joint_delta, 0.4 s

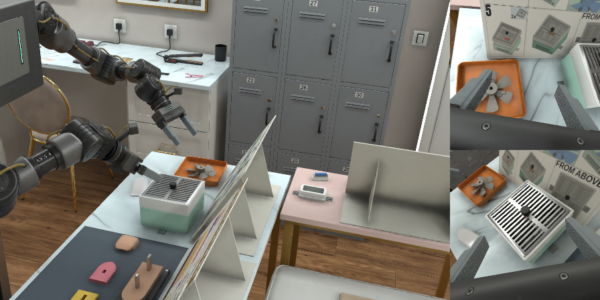R joints 51 23 -65 107 -47 -38 -101, 538 29 196, 44 63 -64, 82 -57 0, 110. L joints 13 51 -18 116 -47 -41 -102, 546 341 168, 72 -20 -67, -27 -96 0, 90. Torso joints 905. Camera 1084 -1203 917, -22 87 -44, 96 27 5

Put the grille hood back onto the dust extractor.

done
